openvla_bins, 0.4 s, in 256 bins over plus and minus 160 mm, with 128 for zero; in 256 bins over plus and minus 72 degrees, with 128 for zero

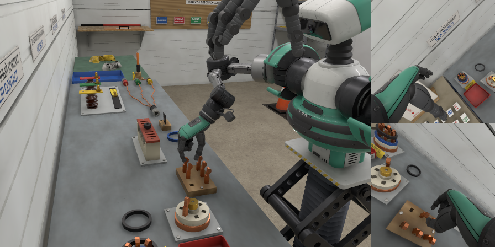R 15 111 1010, -3 92 38, -96 9 -28, 13, tips 15 27 124, 15 67 126, 6 43 74, -10 40 66, -21 39 60. L 98 -103 423, -2 92 39, 99 -3 12, 96, tips 15 12 123, 21 -106 124, 4 -106 125, -13 -107 122, -28 -104 102. Base. Camera 591, 2 -92 -39

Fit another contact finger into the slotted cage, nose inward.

128 142 133 128 128 128 33 128 128 128 128 128 128 128 128 128 128 128 128 128 128 128 128 128 128 128 128 128 255 128 128 128 128 128 128 128 128 128 128 128 128 128 128 128 128 128 128
